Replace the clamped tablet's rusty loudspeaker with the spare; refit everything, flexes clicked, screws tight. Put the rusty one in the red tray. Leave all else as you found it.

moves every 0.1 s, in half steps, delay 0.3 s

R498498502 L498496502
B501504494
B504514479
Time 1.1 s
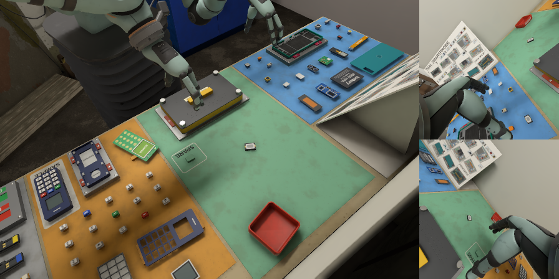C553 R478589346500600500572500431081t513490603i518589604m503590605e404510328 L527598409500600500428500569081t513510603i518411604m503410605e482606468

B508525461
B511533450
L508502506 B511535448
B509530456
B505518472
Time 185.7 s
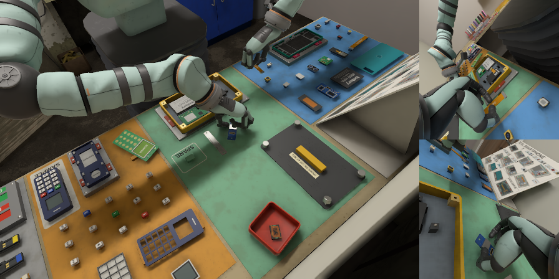C553 R505625349501600500598499482014t514521591i515558592m505537562e416562324 L522611391500600500582500557001t514473591i516455592m505464558e572537461

Rt500503500i500497500
Rt500505499i500495500
Ri500495500
Ri500495500
Rt500501500
Rt500500499i500497498
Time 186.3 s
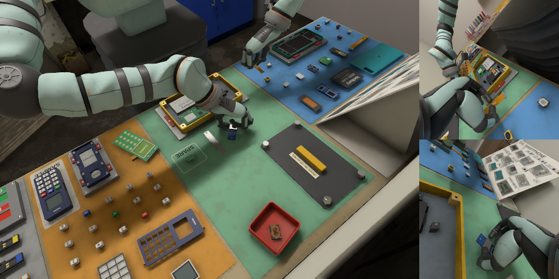C553 R505626349501600500598499482009t514524591i515555592m505537562e416562324 L522611391500600500582500557001t514473591i516455592m505464558e572537461

Rt501504498i501494497m501500497
Rt501507497i502492496
Rt501505498i501495498
Rt501508497i501492497m500500497
R498496502
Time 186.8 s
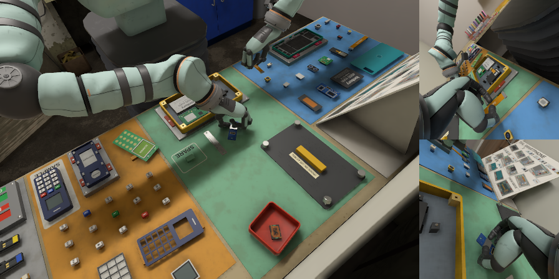C553 R505625349501600500598499482008t514524590i515552591m505537560e416562324 L522611391500600500582500557001t514473591i516455592m505464558e572537461

R498494502t501509496i501491496m500500497
R498490500t501510496i502490496m500500497
R498488500
R496486500
R496484500m500501498
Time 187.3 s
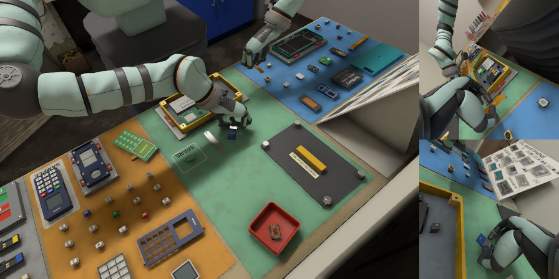C553 R505625349501600500598499482007t515525590i515552592m506537556e416562324 L522611391500600500582500557001t514473591i516455592m505464558e572537461

R498484500
hold
R498494502
hold
hold
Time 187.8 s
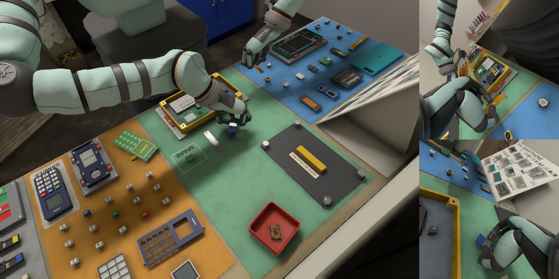C553 R505622349501600500598499482008t515524591i515552592m506538553e416560323 L522611391500600500582500557001t514473591i516455592m505464558e572537461

R498478502
R496460510500504500500
R487464535500524500500
R482478561500548500500e533522517
R479488577500562500500
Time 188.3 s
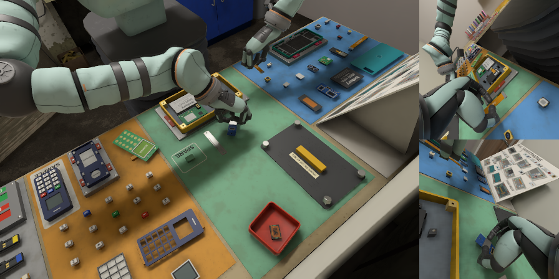C553 R505619350501600500598499482008t515524591i515552592m506538553e416558322 L522611391500600500582500557001t514473591i516455592m505464558e572537461

R477494585500566502500
R477498585500566502500
R479502579498562500500
R486512555498542500500
R491522528498520500500
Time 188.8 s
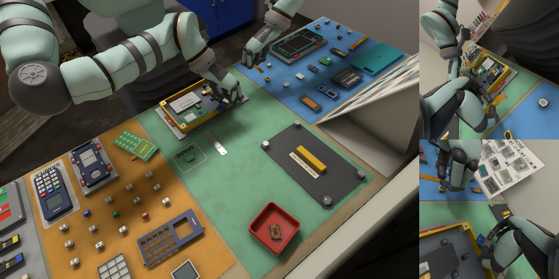C553 R500615368500600501578500437008t515524591i515552592m506538553e430569332 L522611391500600500582500557001t514473591i516455592m505464558e572537461

R492516510
hold
R498498502
hold
R498498502502500498500
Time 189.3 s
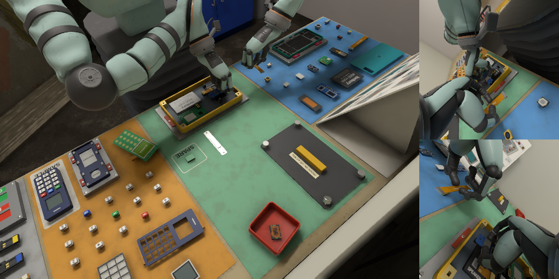C553 R498619378500600499558499419008t515524591i515552592m506538553e436576340 L522611391500600500582500557001t514473591i516455592m505464558e572537461

R498500500506500492500
R498500498508500488500
R498502498506502490500
R498502500
R498502500
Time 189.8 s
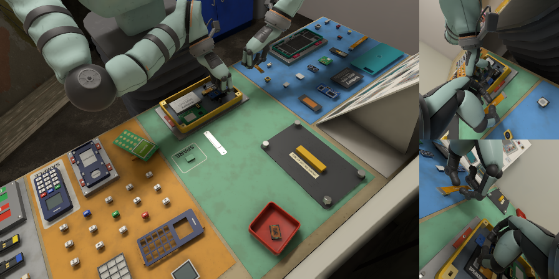C553 R499619378504600502558499419008t515524591i515552592m506538553e433577339 L522611391500600500582500557001t514473591i516455592m505464558e572537461

R496504502
hold
R498502500
hold
hold
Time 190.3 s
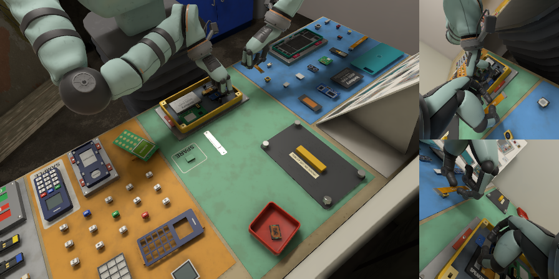C553 R498620378507600504558499418008t515524591i515552592m506538553e432578339 L522611391500600500582500557001t514473591i516455592m505464558e572537461

R498498500
hold
hold
hold
hold
hold
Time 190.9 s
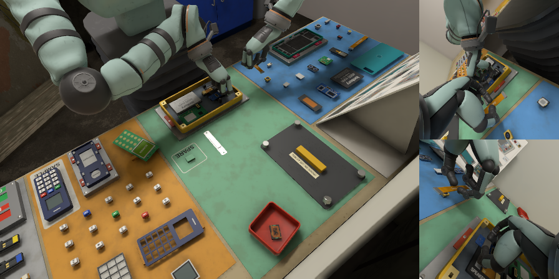C553 R499620378507600504558499418008t515524591i515552592m506538553e432578339 L522611391500600500582500557001t514473591i516455592m505464558e572537461

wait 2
Ri501491495
Rt501505498i501496498
Rt500499500i501500500
Ri500501500
Rt500498500i500502500
Rt499497500i499503500
Rt499496500i499504500
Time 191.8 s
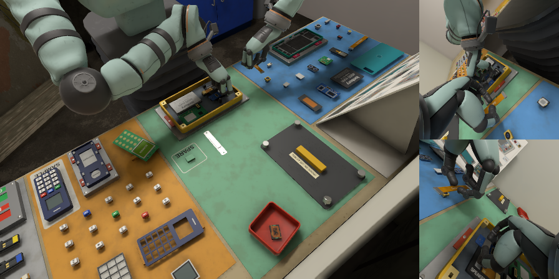C553 R499620378507600504558499418008t515524591i516552592m506538553e432578339 L522611391500600500582500557001t514473591i516455592m505464558e572537461

Ri499505500m500499504
Rt500499500m500498506
Rm500499506
R498496500m500500505
R498486500i500500499m500500504
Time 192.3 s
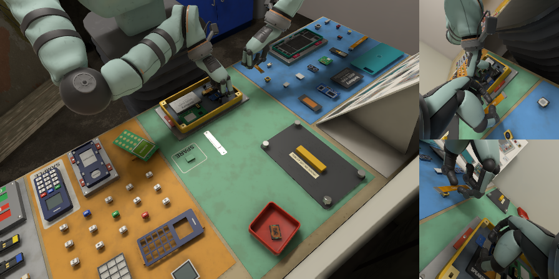C553 R499620378507600504558499418015t514520591i515557592m506537555e432578339 L522611391500600500582500557001t514473591i516455592m505464558e572537461

R496472498t500501500i500499499
R495470486500484500500i500498499 L490498496500488500500
R495478468500462502500t500505499i500495499m500500499 L478500489500472500500
R492486456498448502500t500502500i500499500m499500500 L467502481500458498500
R492492450498442502500t501505499i501496499m500500499 L457502476500448500500
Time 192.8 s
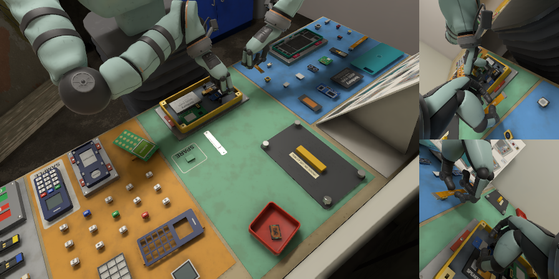C553 R498616377507600504562499421014t514521591i514558591m506536562e432575337 L521611390500600500580500560001t514473591i516455592m505464558e572537461

R492496446498438502500t500499501i500501501m500500501 L453502474500440500500
R492496448498438502500t500499500 L453502474498438500500
R492498448498438500500e449438466 L455502474498438500500
R492498448498438500500 L457502472498438500500
R492498448498438502500 L455502472498438498500
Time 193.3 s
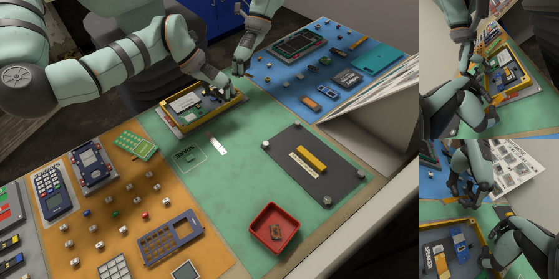C553 R496615363502600504594500465010t514523591i515555592m505536562e416560323 L510612384500600501542499591001t514473591i516455592m505464558e571548455

R492496448498438502500 L455502474498438498500
R492496448498438500500 L455502474500438500500
R494496448498440498500 L455502476500438500500
R496502450498444498500 L455504476500438498500
R496510460498448498500 L457506476500438498500
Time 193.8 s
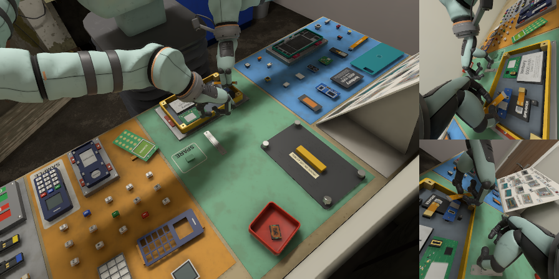C553 R494615348499600502597501523011t514523590i515556592m505536562e410541318 L498614376499600500485500599001t514473591i516455592m505464558e560570437

R495520476498462498500 L467514483500454498500
R496528490500482498500 L480522493500478498500
R500520500 L492518500
R500508504 L498508502
hold
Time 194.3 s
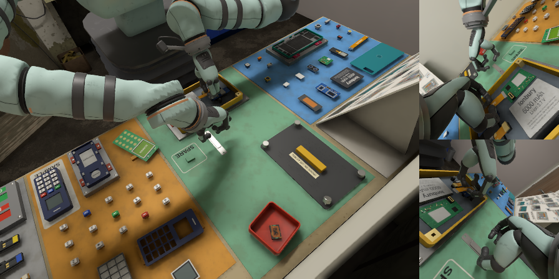C553 R493619338500600500582500557011t514523590i515556592m505536562e410544318 L489616371500600499444500583001t514473591i516455592m505464558e542585426

hold
hold
hold
R500496504 L500496504
hold
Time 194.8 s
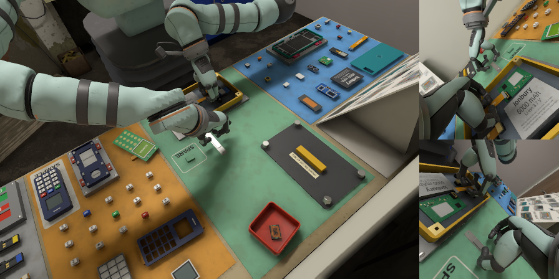C553 R493621339500600500582500558011t514523590i515556592m505536562e410547319 L489619371500600500443500582001t514473591i516455592m505464558e540586426

R502498504
hold
hold
R498496502 L500498502500498500500
L500500500500492500500e494502496
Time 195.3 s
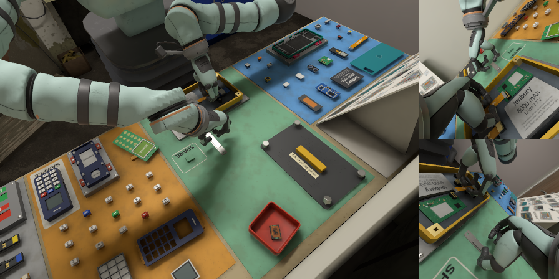C553 R494621339500600500582500558011t514523590i515556592m505536562e410547319 L489618371500600500443500582001t514473591i516455592m505464558e540586426

L500504498500486500500e486508497
L500504500500490500500
L498504502500496500500
L498502502
L500502502
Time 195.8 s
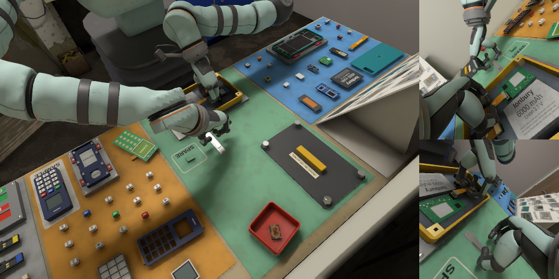C553 R493621339500600500582500558011t514523590i515556592m505536562e410547319 L489620370500600500437500578001t514473591i516455592m505464558e538588426

L500504502
L500506502
L500508502
L500512502
L502514502
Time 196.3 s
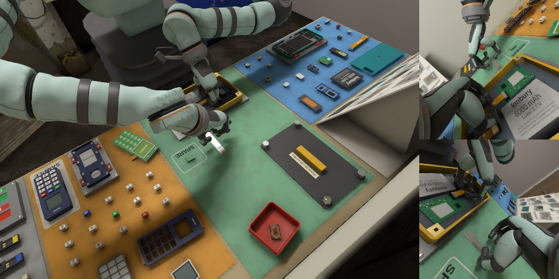C553 R493621339500600500582500558011t514523590i515556592m505536562e410547319 L489621370500600500437500578001t514473590i516455591m505464558e538588426

L502516502
hold
hold
L502510502
L502504502
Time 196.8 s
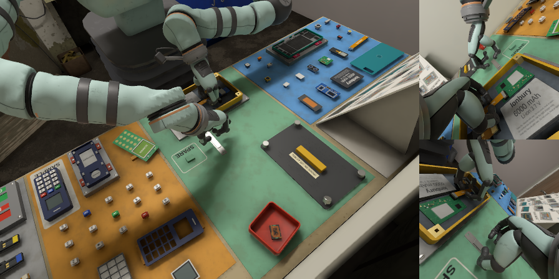C553 R493621339500600500582500558011t514523590i515556592m505536562e410547319 L489621370500600499437500578001t514473589i516454590m505464558e538588426

L502498502
L500494502t501496500i500503500
Lt500498499i500501499
Lt500500499i500499499
Lt500502499i500498499
Lt500503500i500497499
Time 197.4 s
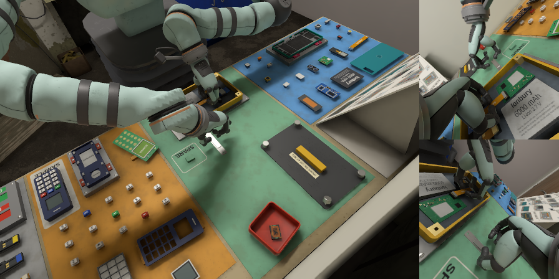C553 R493621339500600500582500558011t514523590i515556592m505536562e410547319 L489621370500600500437500578001t514473590i516455592m505464558e538588426

Lt500504501i500496500
Lt500505499i500496500
Lt499505499
Lt499505499
Lt500500501i499496501m500500502
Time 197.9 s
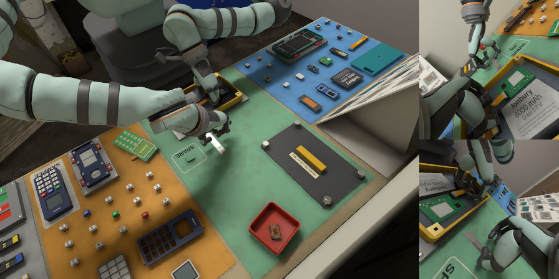C553 R494621339500600500582500558011t514523590i515556592m505536562e410547319 L489621370500600500437500578005t514475590i516451591m505464558e538588426

L500494502t501497500i499496501m500500503
L504478502i499496501m500500503e504494494
L508462506500504500500t500498501m500500502e512488496
L527466515500526500500
L545476526500550500500t500500501m500500501
